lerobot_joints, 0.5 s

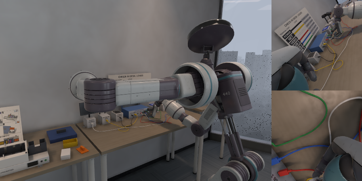R joints 47 5 -7 94 29 -86 162, 843 -99 864, 78 56 -28, -31 -5 -95, 0, tips 15 45 153, 24 68 155, 9 56 78. L joints 91 93 -70 107 -57 52 130, 595 493 1086, 14 -10 -98, -60 78 -17, 9, tips 24 -38 133, 26 -80 135, 9 -54 93. Torso joints 482. Base. Camera -509 935 1425, 81 -56 -18, -57 -82 0
{"right_j1.pos": 47.2, "right_j2.pos": 5.5, "right_j3.pos": -7.1, "right_j4.pos": 93.6, "right_j5.pos": 29.4, "right_j6.pos": -85.9, "right_j7.pos": 161.9, "right_grip.pos": 0, "right_thumb_x.pos": 15.4, "right_thumb_y.pos": 45.2, "right_thumb_z.pos": 153.0, "right_index_x.pos": 24.4, "right_index_y.pos": 68.4, "right_index_z.pos": 155.5, "right_middle_x.pos": 8.6, "right_middle_y.pos": 55.9, "right_middle_z.pos": 78.2, "left_j1.pos": 91.2, "left_j2.pos": 92.8, "left_j3.pos": -69.6, "left_j4.pos": 106.7, "left_j5.pos": -57.4, "left_j6.pos": 52.2, "left_j7.pos": 129.5, "left_grip.pos": 8, "left_thumb_x.pos": 24.3, "left_thumb_y.pos": -37.6, "left_thumb_z.pos": 133.3, "left_index_x.pos": 26.2, "left_index_y.pos": -79.6, "left_index_z.pos": 135.2, "left_middle_x.pos": 8.8, "left_middle_y.pos": -54.4, "left_middle_z.pos": 92.8, "t1.pos": 482.2, "forward.pos": 0.0, "left.pos": 0.0, "turn_left.pos": 0.0}

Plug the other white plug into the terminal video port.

{"right_j1.pos": 48.0, "right_j2.pos": 4.3, "right_j3.pos": -6.3, "right_j4.pos": 90.7, "right_j5.pos": 29.2, "right_j6.pos": -83.4, "right_j7.pos": 162.1, "right_grip.pos": 0, "right_thumb_x.pos": 22.6, "right_thumb_y.pos": 60.5, "right_thumb_z.pos": 149.2, "right_index_x.pos": 27.0, "right_index_y.pos": 53.2, "right_index_z.pos": 150.2, "right_middle_x.pos": 8.6, "right_middle_y.pos": 55.4, "right_middle_z.pos": 78.7, "left_j1.pos": 91.2, "left_j2.pos": 92.8, "left_j3.pos": -69.6, "left_j4.pos": 106.7, "left_j5.pos": -57.3, "left_j6.pos": 52.2, "left_j7.pos": 129.5, "left_grip.pos": 8, "left_thumb_x.pos": 24.4, "left_thumb_y.pos": -37.0, "left_thumb_z.pos": 133.5, "left_index_x.pos": 25.7, "left_index_y.pos": -80.0, "left_index_z.pos": 135.0, "left_middle_x.pos": 8.8, "left_middle_y.pos": -54.4, "left_middle_z.pos": 92.9, "t1.pos": 482.2, "forward.pos": 0.0, "left.pos": 0.0, "turn_left.pos": 0.0}
